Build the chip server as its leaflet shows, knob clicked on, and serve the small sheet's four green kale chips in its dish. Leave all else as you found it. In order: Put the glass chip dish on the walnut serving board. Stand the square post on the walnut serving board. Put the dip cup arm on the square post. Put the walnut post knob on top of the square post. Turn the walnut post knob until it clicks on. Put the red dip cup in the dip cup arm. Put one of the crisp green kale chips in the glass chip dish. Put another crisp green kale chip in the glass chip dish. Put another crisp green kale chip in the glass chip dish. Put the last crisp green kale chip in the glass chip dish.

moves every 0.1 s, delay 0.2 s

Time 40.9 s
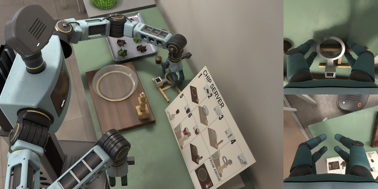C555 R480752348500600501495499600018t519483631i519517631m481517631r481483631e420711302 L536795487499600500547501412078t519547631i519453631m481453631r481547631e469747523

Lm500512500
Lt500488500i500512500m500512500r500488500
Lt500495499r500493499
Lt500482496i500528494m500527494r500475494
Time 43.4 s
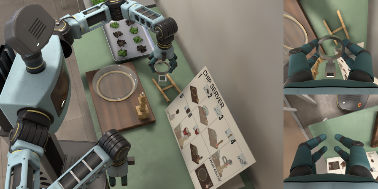C555 R480752348500600500495500600018t519483631i519517631m481517631r481483631e420711302 L520757469500600500600500506055t520535630i519464631m481464631r481535631e472720525

L472479470500461500500
L471480469500461500500e504482489
L471482469500461501500e503478488
L471484470499461501500e503478487
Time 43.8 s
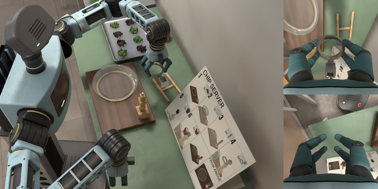C555 R480752348500600500495500600018t519483631i519517631m481517631r481483631e420711302 L513751461500600501591500541055t520535630i519464631m481464631r481535631e472715524

L472485470499461501500
L471487470499461500500
L471488470500461500500
L470489469500462500500e502479483
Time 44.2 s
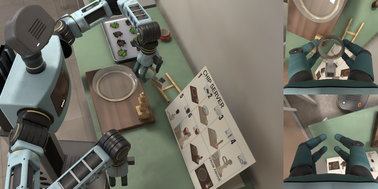C555 R480752347500600500495500600018t519483631i519517631m481517631r481483631e420711302 L503745451500600500563500577055t520535630i519464631m481464631r481535631e474708519

L470490469500462500500e500474481
L471493470499462500500e496469482
L472496471500465501500e490461481
L473498473500468501500e471434476
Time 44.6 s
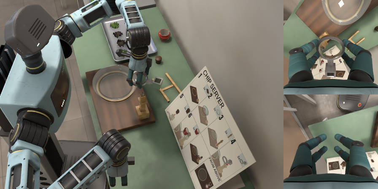C555 R480752347500600500495500600018t519483631i519517631m481517631r481483631e420711302 L494742441500600501528499596055t520535630i519464631m481464631r481535631e474701513

L475501475500470501500i501548480m501547480r501455482e450414466
L477504477499470500500t499469491i501548480m501547480r501455482e432406454
L481509480499470499500i501548480m501547480r501455482e429420446
L487514485498476498500i501548480m501547480r501455482e443446452
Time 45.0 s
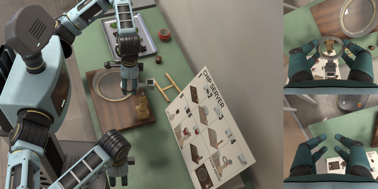C555 R480752348500600500495500600018t519483631i519517631m481517631r481483631e420711302 L487742433499600501499499600055t520535630i519463631m481464631r481535631e468686507

L493517491498484498500i501548479m501547479r501455481e463470464
L497513496i501548479m501547479r501455481
L499508499499496499500i501548479m501547479r501455481
Li501548480m501547480r502455482
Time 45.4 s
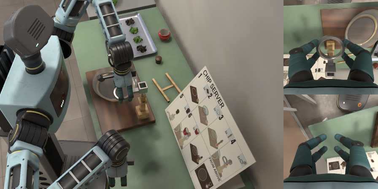C555 R480752347500600501495499600018t519483631i519517631m481517631r481483631e420711302 L481747427499600501472499596055t520535630i519463631m481464631r481535631e449665491

L499500501i502548480m502547480r502455482
Li502548479m502547479r502455481
Li502548479m502547479r502455481
Li502548479m502547479r502455481
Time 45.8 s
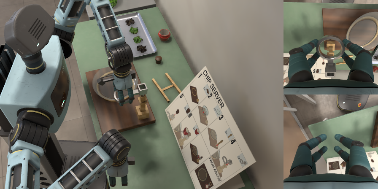C555 R480752347500600501495499600018t519483631i519517631m481517631r481483631e420711302 L481748427500600500470500595055t520535630i519463631m481464631r481535631e448665490

Li502548480m502547480r502455482
Li502548480m502547480r502455482
Li502548479m502547479r502455481
Li502548479m502547479r502455481
Li502548479m502547479r502455481
L499501501500501499500i502548479m502547479r502455481
L500506502500501498500i502548479m502547479r502455481
L500511502500501496500i502548479m502547479r502455481
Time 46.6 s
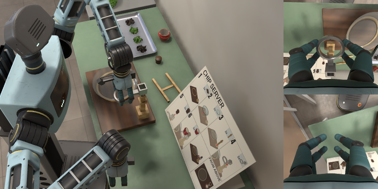C555 R480752347500600501495499600018t519483631i519517631m481517631r481483631e420711302 L481748427500600500470500595055t520535630i519464631m481464631r481535631e448665490

L500514502i502548479m502547479r502455481e498499492
L499515501i502548479m502547479r502455481e499499491
L499514501i502548479m502547479r502455481e500500491
L499513501i502548479m502547479r502455481e502501492
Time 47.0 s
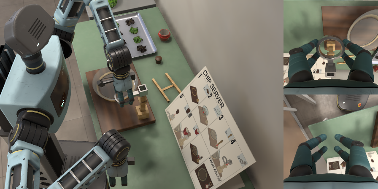C555 R480752347500600501495499600018t519483631i519517631m481517631r481483631e420711302 L482752427503600500471501596055t520535630i519464631m481464631r481535631e448664489

L499511502i502548479m502547479r502455481e502501493
L499511501i502548479m502547479r502455481
L499514501t498469491i502548479m502547479r502455481
L499517501i502548479m502547479r502455481
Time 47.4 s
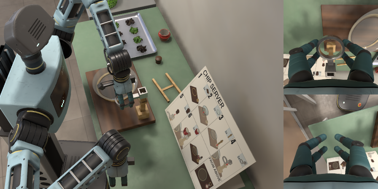C555 R480752347500600501495499600018t519483631i519517631m481517631r481483631e420711302 L482756427503600500471501596055t520535630i519464631m481464631r481535631e448664487

L499519501i502548479m502547479r502455481
L498518502i502548479m502547479r502455481e503502489
Li502548479m502547479r502455481
Li502548479m502547479r502455481
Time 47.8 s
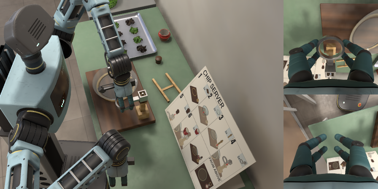C555 R480752347500600501495499600018t519483631i519517631m481517631r481483631e420711302 L482761427503600500471501596055t519535630i519464631m481464631r481535631e449665485

Li502548479m502547479r502455481
L499500501i502548479m502547479r502455481
Li502548479m502547479r502455481
Li502548479m502547479r502455481
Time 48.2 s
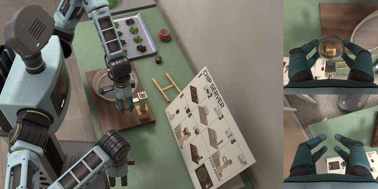C555 R480752347500600501495499600018t519483631i519517631m481517631r481483631e420711302 L481763427503600500471501596055t519535630i519464631m481464631r481535631e449665483

Li502548479m502547479r502455481
L499500501t499472493i502544483m502543483r502459485
Lt500487498i501522496m501521496r501480496
Lt500501500i500499500m500499500r500501500
Lt500502500i500497500m500497500r500503500
Lt500504500i500496500m500496500r500504500
Lt500509500i500492500m500492500r500509500
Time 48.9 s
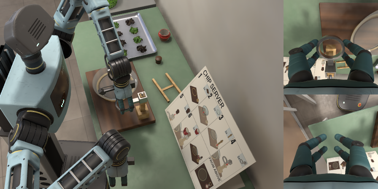C555 R480752347500600501495499600018t519483631i519517631m481517631r481483631e420711302 L481763427503600500471501596060t519537630i519461631m481462631r481537631e449665483

Lt499509500i500491500m500491500r500510500
Lt499506501i500496500m500495500r500506500
L499499501t500501501r500502500
L499492501
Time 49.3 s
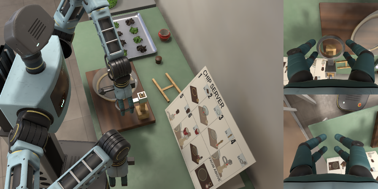C555 R480752347500600501495499600018t519483631i519517631m481517631r481483631e420711302 L482763427503600500471501596076t519546631i519454631m481454631r481545631e449665483

L499483501t500499500m500501500
L498471501
L499462503
L503456513500502500500
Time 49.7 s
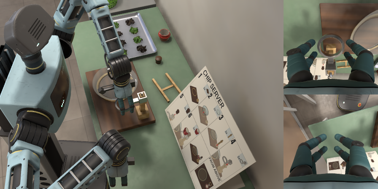C555 R480752347500600501495499600018t519483631i519517631m481517631r481483631e420711302 L481760427503600500471501596075t519545631i519454631m481455631r481546631e448664484

L510454527501505501500
L518463544501508501500e500507549
L526478558501510501500e512519562
L530496567500511501500e522533571
